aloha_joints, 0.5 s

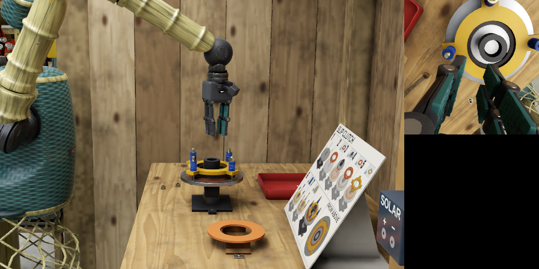R joints 155 7 17 101 -16 -59 79, 714 -129 228, -1 0 -100, -85 -53 1, 26. Torso joints 498. Base. Camera 881 -1688 512, -13 97 -19, 99 14 1
[2.713, 0.128, 0.302, 1.762, -0.274, -1.024, 1.386, 0.23, 0.498, 0.000, 0.000, 0.000]

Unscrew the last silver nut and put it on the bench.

[2.653, 0.023, 0.034, 1.658, -0.043, -1.001, 1.942, 0.23, 0.499, 0.000, 0.000, 0.000]
